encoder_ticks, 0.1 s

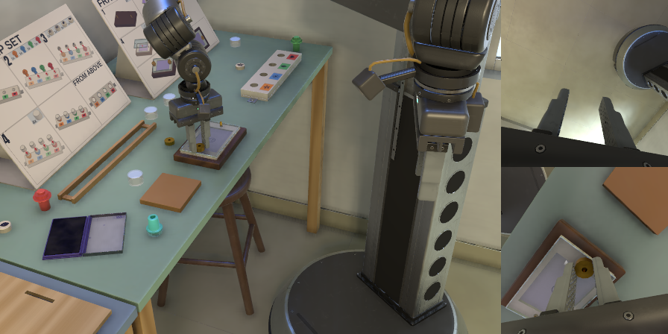R joints 63 37 -103 112 -69 -31 73, 365 -241 45, 0 0 -100, 100 -2 0, 22. L joints -36 122 32 130 -67 14 109, 381 419 351, 0 0 -100, -68 -74 0, 40. Torso joints 834. Base. Camera 866 804 781, -43 -70 -57, -84 54 -3
2761,2471,871,3325,1260,1692,2882,22,1636,3438,2408,3530,1291,2203,3286,40,834,0,0,2048

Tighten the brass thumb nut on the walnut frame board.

2735,2475,910,3319,1235,1683,3208,0,1636,3439,2409,3530,1291,2203,3286,40,833,0,0,2048
